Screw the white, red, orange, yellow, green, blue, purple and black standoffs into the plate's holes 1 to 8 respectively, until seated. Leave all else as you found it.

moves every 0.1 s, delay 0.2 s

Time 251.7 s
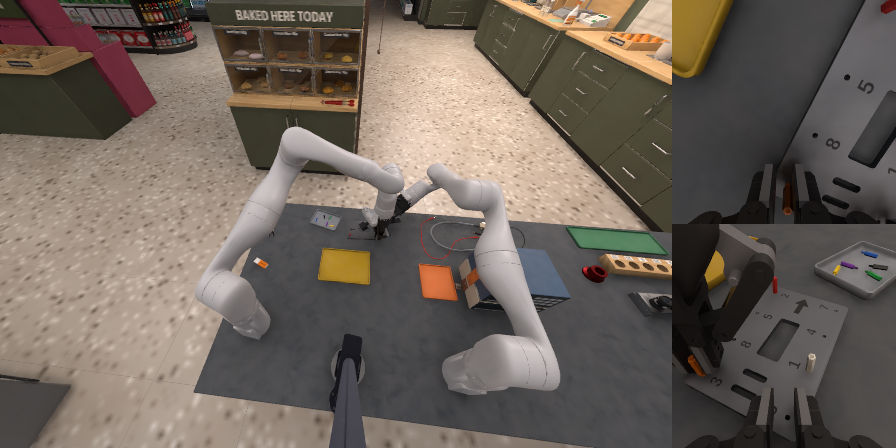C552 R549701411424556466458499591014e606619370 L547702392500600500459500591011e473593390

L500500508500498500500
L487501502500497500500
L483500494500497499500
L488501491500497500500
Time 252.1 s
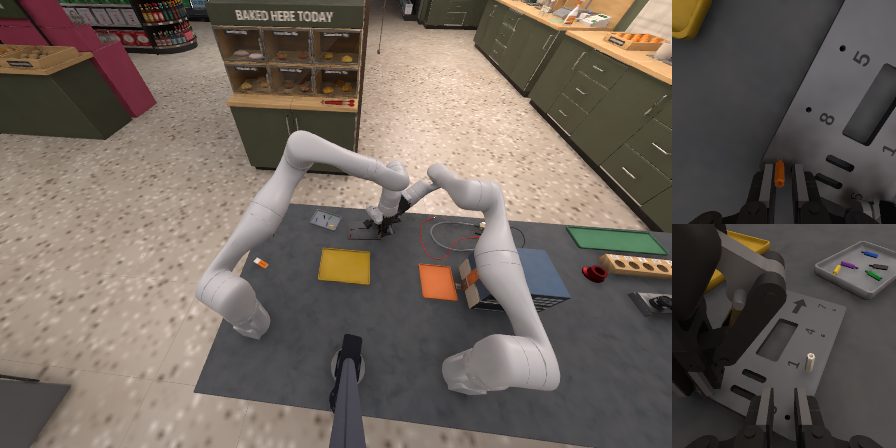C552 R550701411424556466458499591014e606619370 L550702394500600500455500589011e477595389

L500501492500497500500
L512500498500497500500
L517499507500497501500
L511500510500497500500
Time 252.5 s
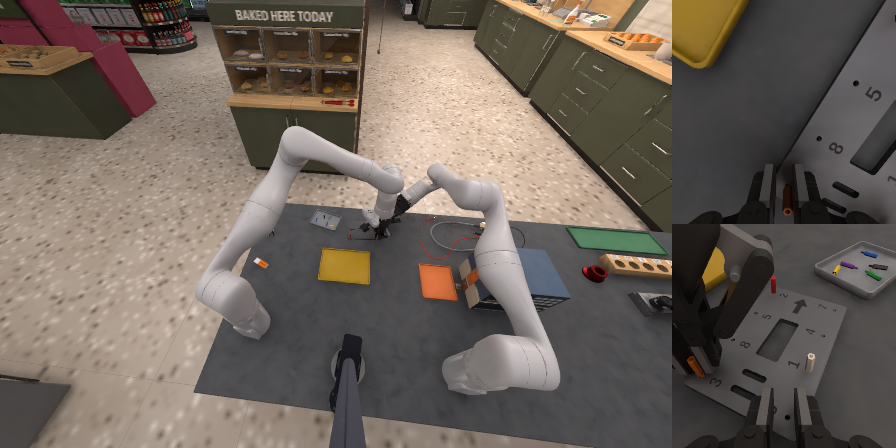C552 R549701411424556466458499591014e606619370 L547702391500600500451500587011e473592389

L499500509500497500500
L487501501500497500500
L483501492500497500500
L489501491500497500500
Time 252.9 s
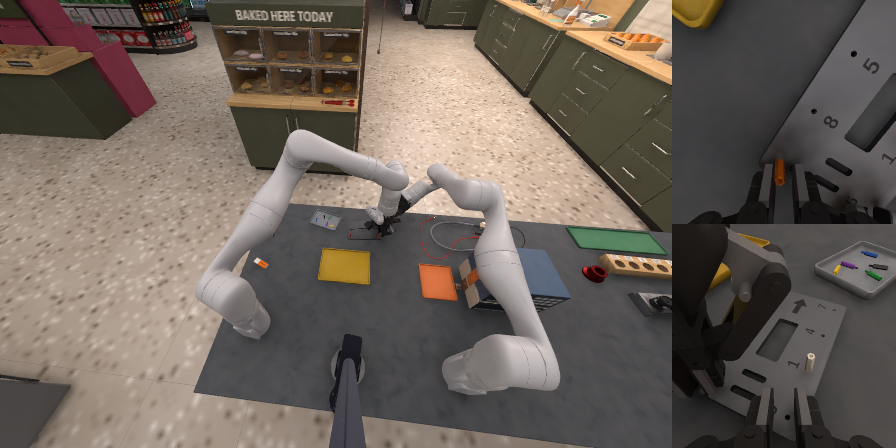C552 R550701411424556466458499591014e606619370 L550701395500600500447500585011e477594389

L501500492500497500500
L512500499500497500500
L517499507500498501500
L510500511499498500500
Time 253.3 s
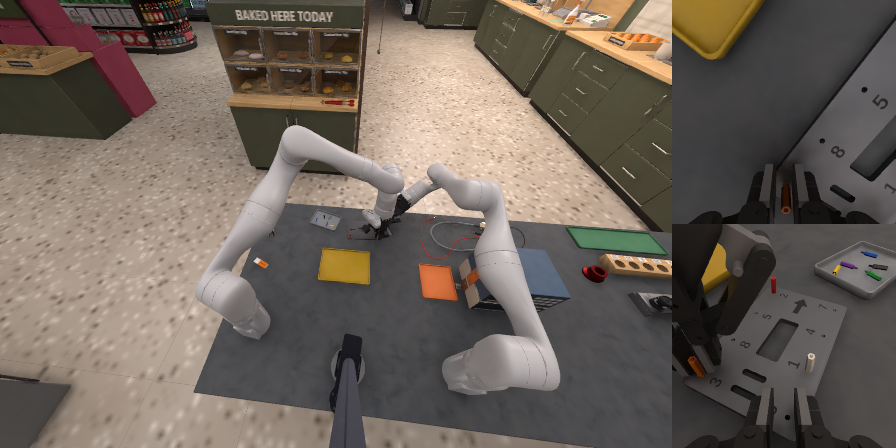C552 R549701411424556466458499591014e606619370 L547702391500600500443500582011e474591388

L498500509499497500500
L488501501500497500500
L484501491501497500500
L490501489501497500500
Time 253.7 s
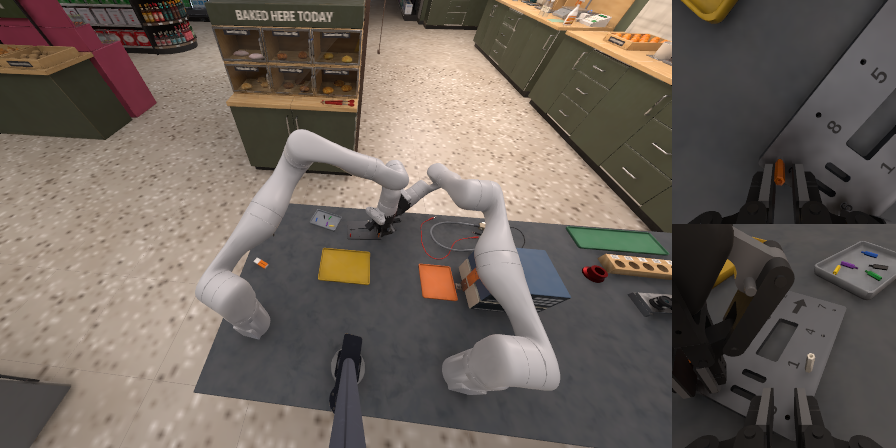C552 R550701411424556466458499591014e606619370 L550701395500600499440501580011e477594388

L501500492500497500500
L512500501500497500500
L515500509500497500500
L508500511499497500500
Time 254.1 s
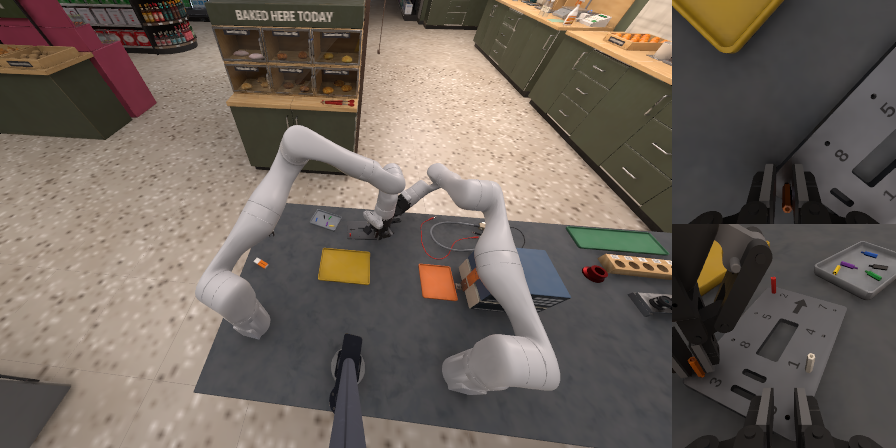C552 R549701411424556466458499591014e606619370 L549702392500600501435500576011e476591387

L498500509e495505505
L488500499500497500500e488497504
L485501489500497500500
L491501489501497500500
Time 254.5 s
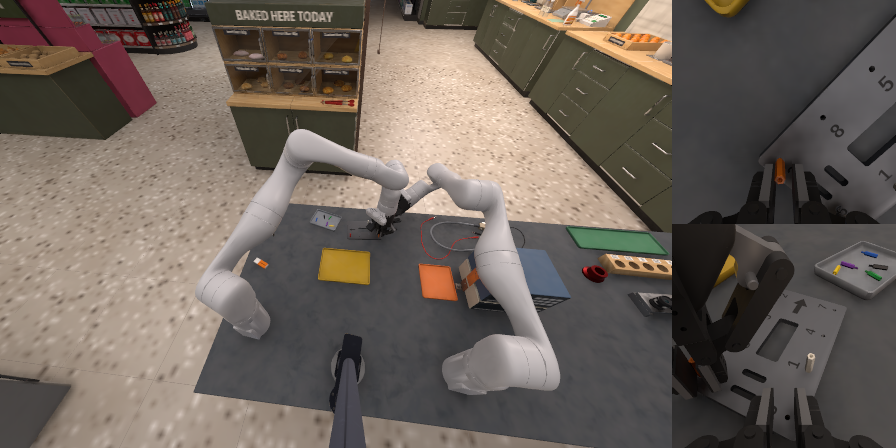C552 R550701411424556466458499591014e606619370 L550701395500600499433501574012e477594388

L502500492500497500500
L512500501500497500500
L515500511500497500500
L508500513500497500500
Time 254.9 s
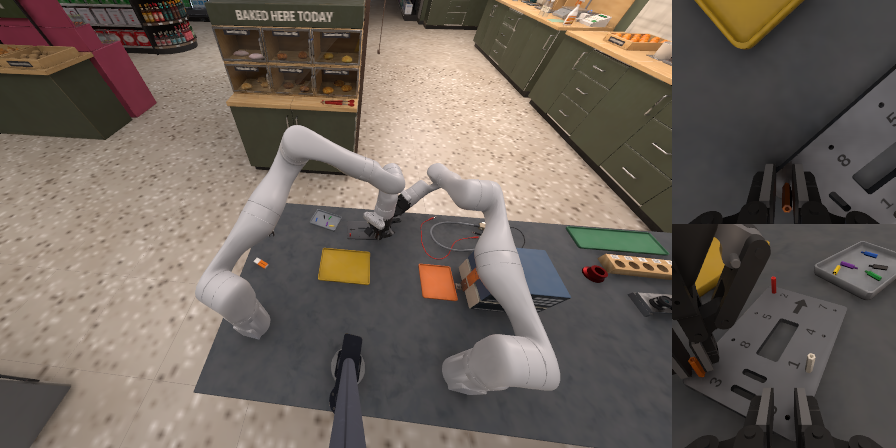C552 R549701411424556466458499591014e606619370 L548701391500600500429500571011e475591388

L497500508500497500500
L490501497500497500500
L489500488500498500500
L491500490500499500500
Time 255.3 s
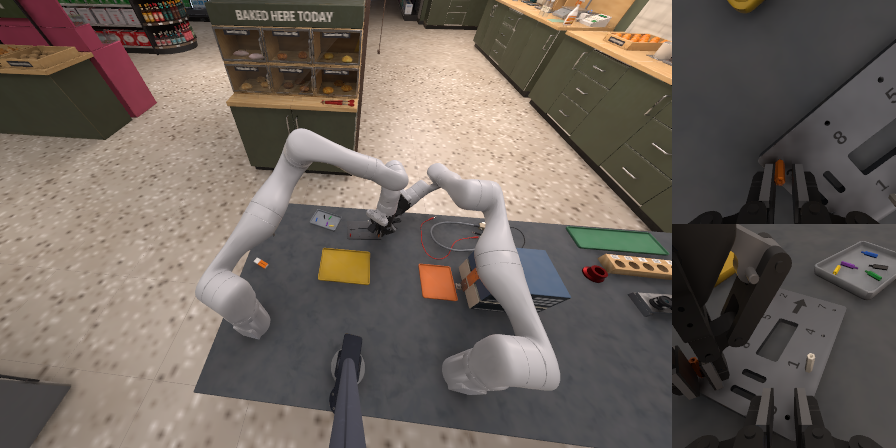C552 R550701411424556466458499591014e606619370 L549702395500600500426500567011e477593388

hold
hold
hold
L502500497500499500500
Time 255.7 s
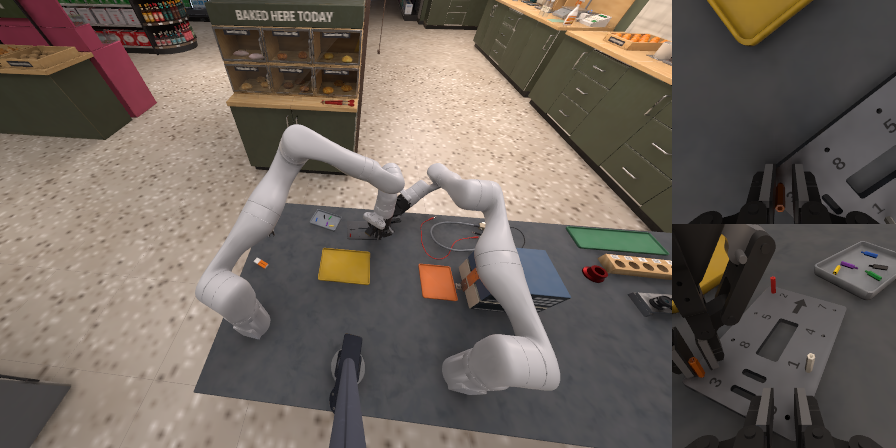C552 R549701411424556466458499591014e606619370 L547702392500600500425500566011e475590387

L506500495500498500500
L511500502500497500500
L513500513500497500500
L507500513499498500500
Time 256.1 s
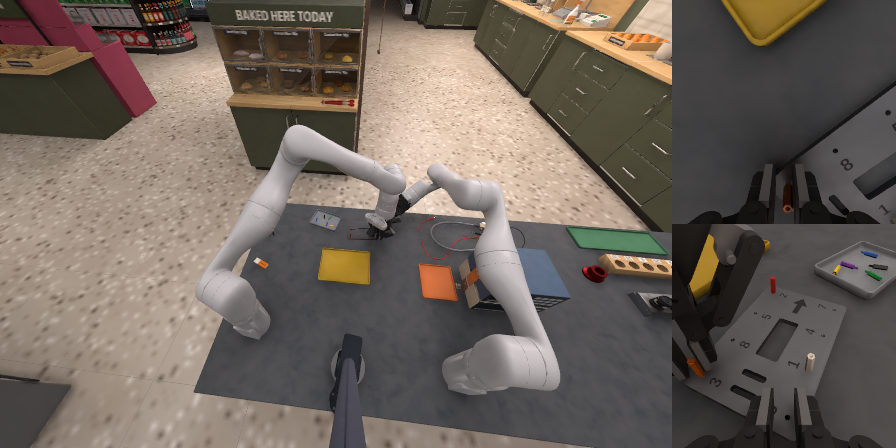C552 R549701411424556466458499591014e606619370 L548702391500600500423500564011e476590387

L496501507500498500500
L488501497500497500500
L487499488500497500500
L494500487500498500500
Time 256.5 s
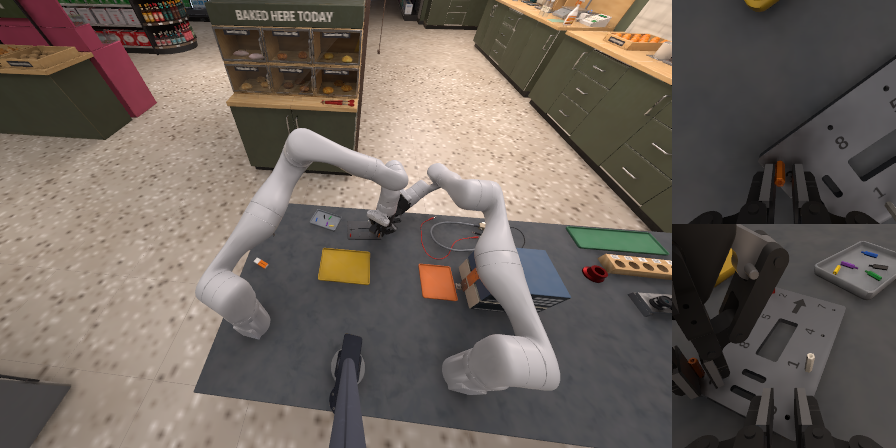C552 R550701411424556466458499591014e606619370 L549701394500600500421500561011e476591387

L504501492500498500500
L512500504500497500500
L512500514500497500500
L506500513500498500500
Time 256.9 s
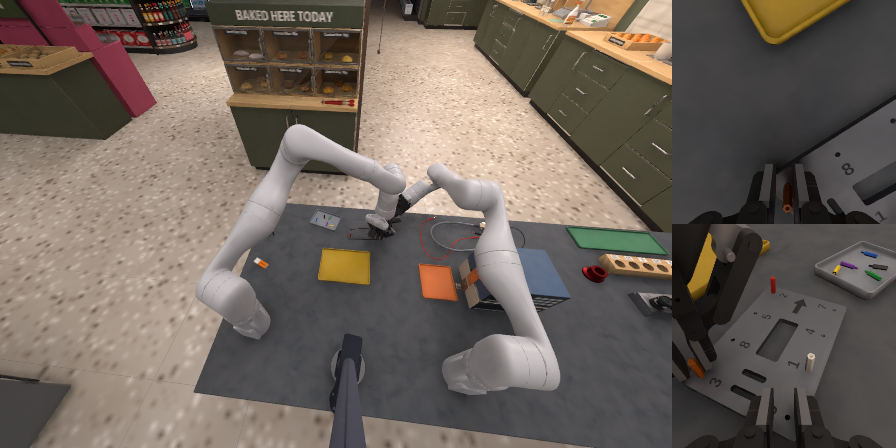C552 R549701411424556466458499591014e606619370 L548702391500600500419500558012e476589387

L496500507500498500500
L488501496500498500500
L488500487500497500500
L495501486
